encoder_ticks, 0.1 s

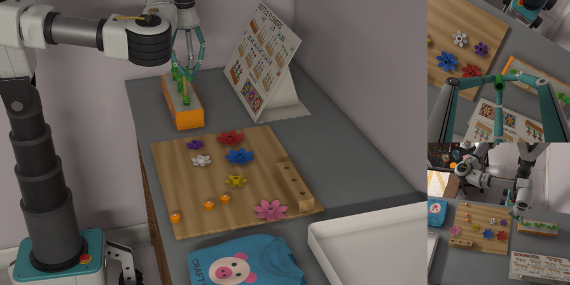R joints 83 24 -81 114 86 -99 -4, 495 13 1011, 0 0 -100, -5 100 0, 15, tips 0 -13 199, 13 8 199, -12 7 199. Torso joints 409. Base. Camera 402 -1555 1709, 8 85 -52, 99 -13 -5
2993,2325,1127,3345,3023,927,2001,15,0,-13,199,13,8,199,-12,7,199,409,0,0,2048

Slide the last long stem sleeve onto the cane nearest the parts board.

3012,2238,1125,3302,3035,923,2047,1,0,-6,197,4,2,196,-3,3,196,409,0,0,2048
